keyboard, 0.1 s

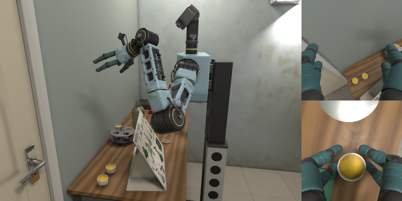R 196 621 1641, -2 91 42, 100 0 5, 27, tips 19 -23 129, 19 20 129, -19 32 131, -19 -32 131. L -176 101 880, -74 50 45, 59 16 79, 112, tips 19 66 131, 19 -66 131, -19 -66 131, -19 66 131. Base. Camera 684, 0 28 96, 100 1 0

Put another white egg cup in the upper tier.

R> a14 r16 s3 q4 x1
